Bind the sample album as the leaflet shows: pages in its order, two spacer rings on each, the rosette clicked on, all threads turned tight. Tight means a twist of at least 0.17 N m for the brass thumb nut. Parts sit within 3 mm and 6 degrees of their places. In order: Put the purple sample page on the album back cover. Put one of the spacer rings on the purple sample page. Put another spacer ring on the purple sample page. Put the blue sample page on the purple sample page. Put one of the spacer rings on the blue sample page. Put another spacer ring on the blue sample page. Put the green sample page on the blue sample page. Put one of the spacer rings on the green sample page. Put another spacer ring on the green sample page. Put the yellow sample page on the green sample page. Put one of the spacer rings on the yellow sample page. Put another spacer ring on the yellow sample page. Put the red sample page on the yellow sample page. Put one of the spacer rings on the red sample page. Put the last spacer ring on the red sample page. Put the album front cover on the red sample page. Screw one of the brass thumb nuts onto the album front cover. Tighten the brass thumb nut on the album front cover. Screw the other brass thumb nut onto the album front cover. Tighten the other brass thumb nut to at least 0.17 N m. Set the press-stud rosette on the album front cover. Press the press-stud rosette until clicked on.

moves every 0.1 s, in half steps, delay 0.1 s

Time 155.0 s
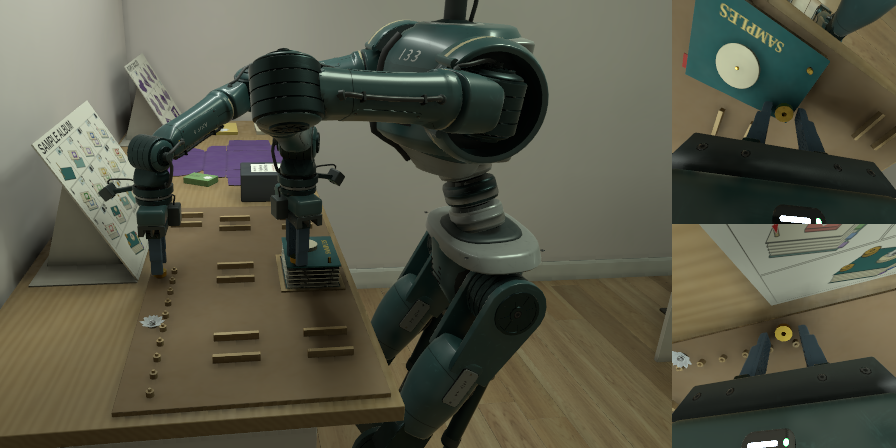C521 R424627506500600500484500599040e462551568 L487618501500600500553500415033e488532433

L500500500500382500500
L500500500498384499500
L500500500499382497500
L498500499500382500500e503512492
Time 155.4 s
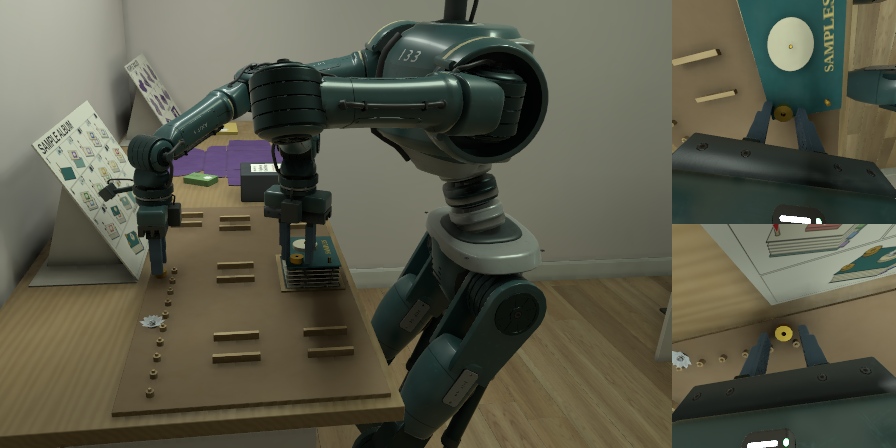C521 R424627506500600500484500599040e461551568 L487618501500600500600500495033e488536431

L500500500500384500500
L500500500500384500500
L500500500501382498500e501514496
L500500500501382498500
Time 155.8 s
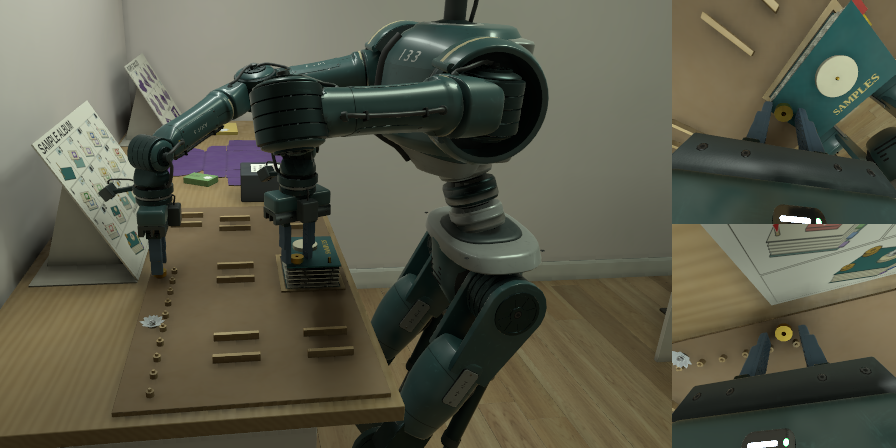C521 R424627506500600500484500599040e461551568 L487618501500600500577500564033e489538430

L500500500500384500500
L500500500500384500500
L500500500501384498500e505516493
L500500500501384498500
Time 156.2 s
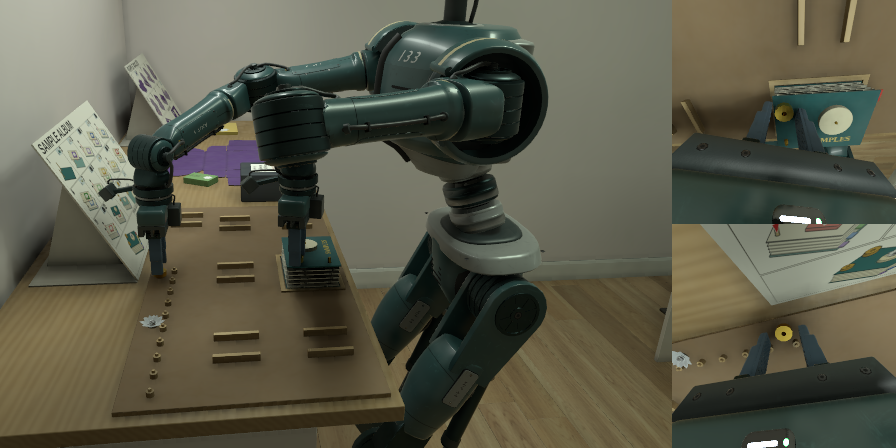C521 R424627506500600500484500599040e461551568 L487618501500600500501500600033e490542429

L500502500498382499500
L500502500500384500500e503516497
L500500500500396500500
L500498500500414500482
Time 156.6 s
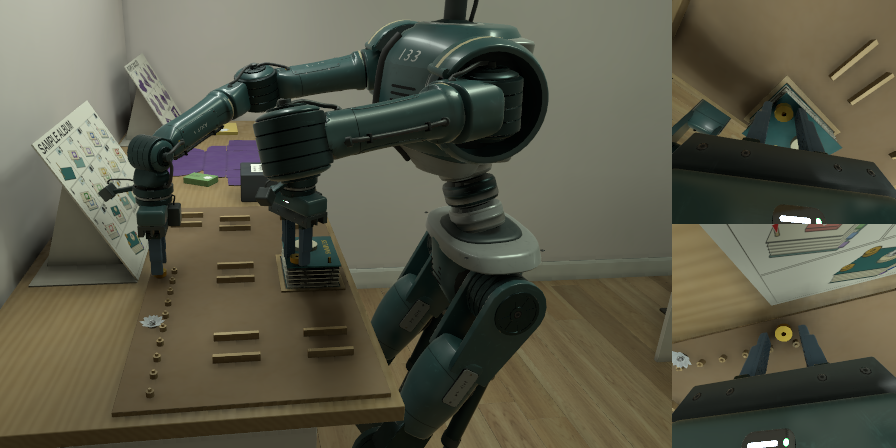C521 R424627506500600500484500599040e462551568 L487618501500600500426500567033e490546428

L500500500500448500500
hold
hold
hold
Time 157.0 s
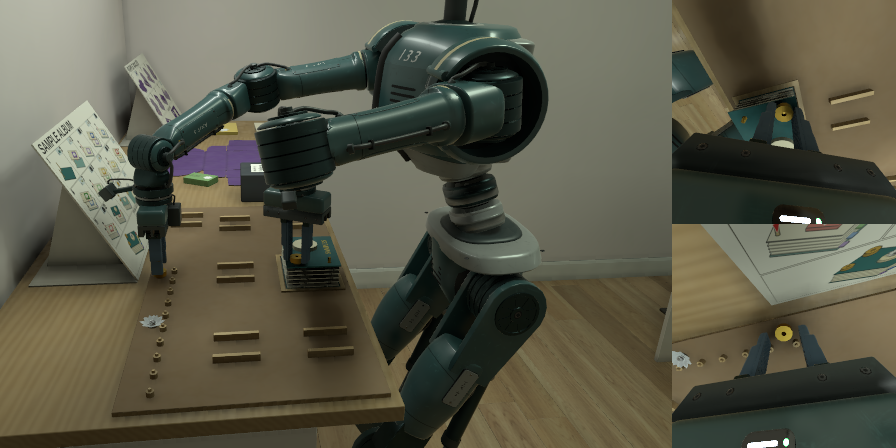C521 R424627506500600500484500599040e461551568 L487618501500600500405500532023e491548428

hold
L500500500500534500490
L500500500500570500500
L500500500500596500500e495478502
L500500500500610500500
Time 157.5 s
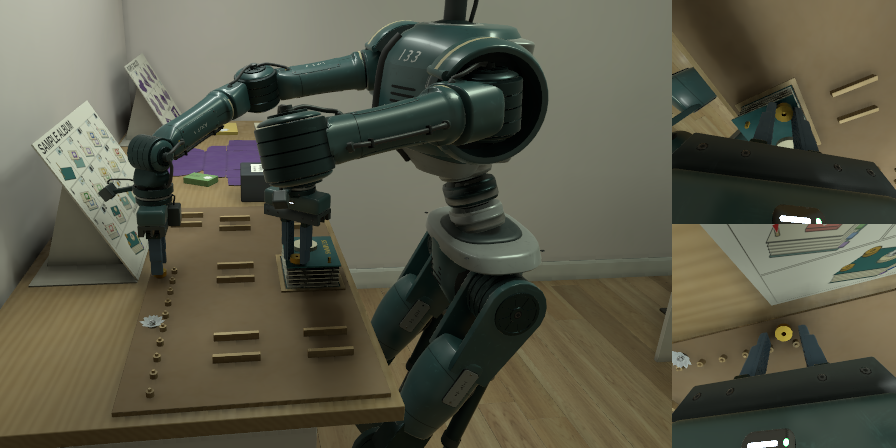C521 R424627506500600500484500599040e461551568 L487618501500600500416500554023e491547428

L500500500500616500500
L500500500499616502500e495484507
L500500500501616503500
L502500501502618501500e497476503
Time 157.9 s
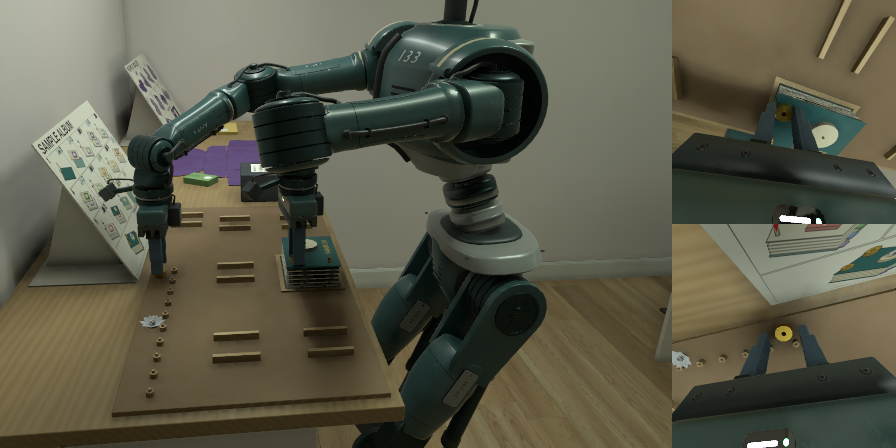C521 R424627506500600500484500599040e461551568 L487618501500600500492500600023e490542429

L500500500500618500500
L500500500500618500500
L500500500500616500500
L500500500499616502500e496482505
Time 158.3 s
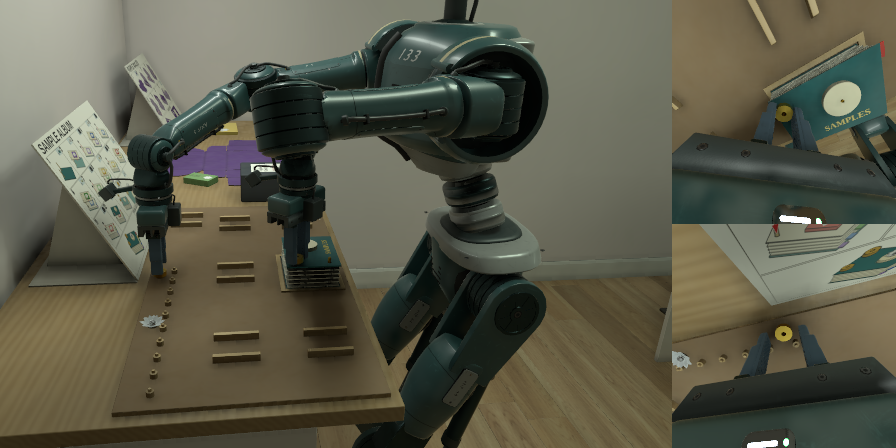C521 R424627506500600500484500599040e462551568 L487618501500600500563500578022e489539430

L500500500502616501500
L500500500502616501500
L500500500499618502500e497484509
L500500500499618502500
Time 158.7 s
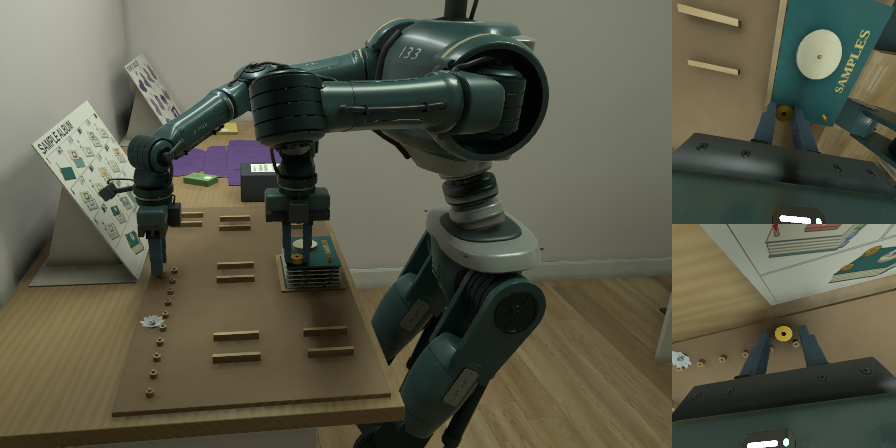C521 R424627506500600500484500599040e462551568 L487618501500600500600500504022e488536431

L500500500501616503500e499482510
L500500500502616501500
L500500500502618501500
L500500500501618503500
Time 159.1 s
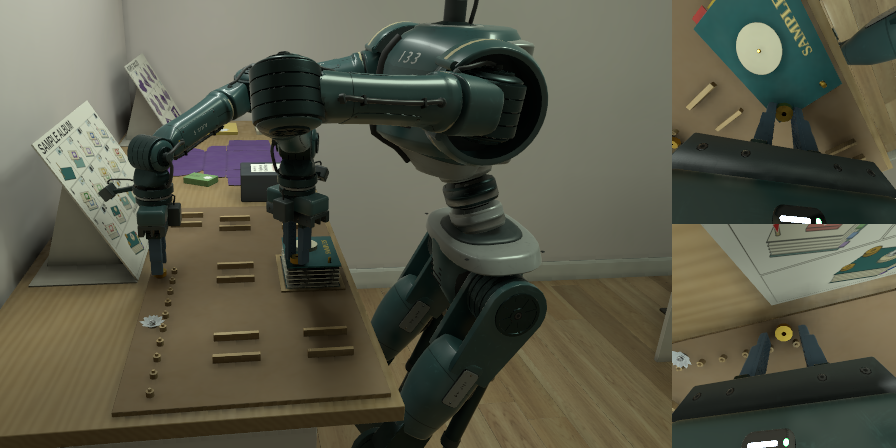C521 R424627506500600500484500599040e461552568 L487618501501600500569500427022e488532433

L500500500501616503500e498482506
L500500500501616503500
L500500500499616502500
L500500500500618500500
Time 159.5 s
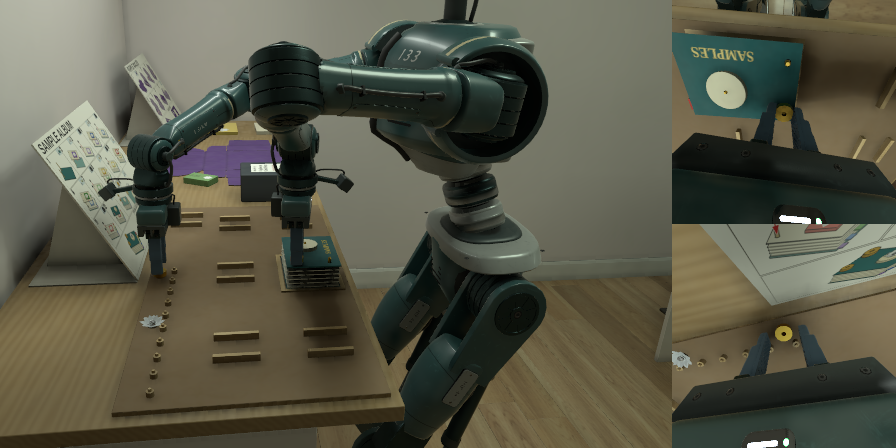C521 R424627506500600500484500599040e461551568 L487618501500600500490500400022e487529434

L500500500502618501500
L500500500502616501500e500486506
L500500500500602500500
L500500500500586500511
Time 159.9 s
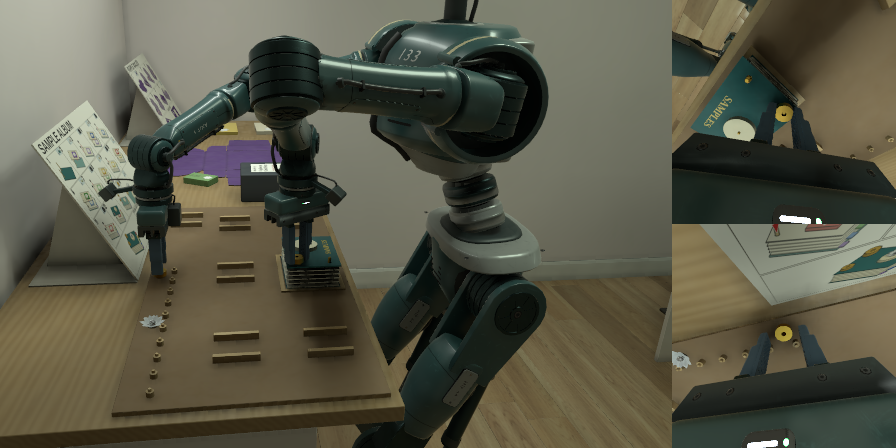C521 R424627506500600500484500599040e462551568 L487618501500600500419500442022e487527435

L500500500502552501500
hold
L500500500500502500500
hold
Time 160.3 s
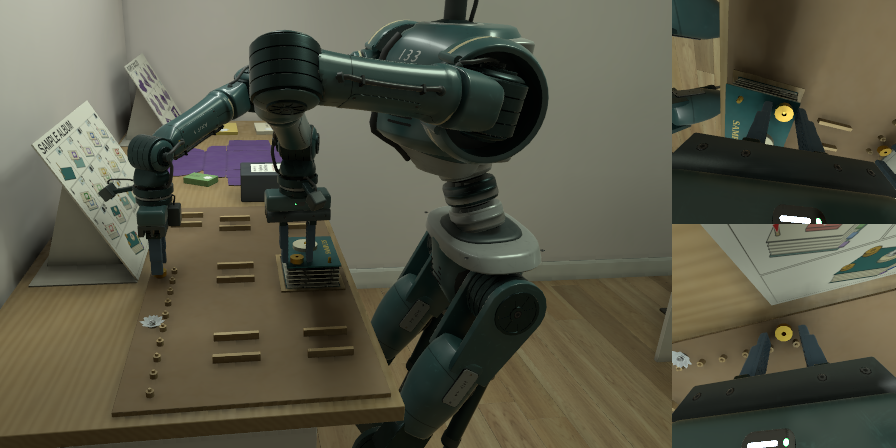C521 R424627506500600500484500599040e462551568 L487618501500600500402500479033e487526436

hold
L500500500500466500500
L500500500500430500500
L500500500500404500500e501506498
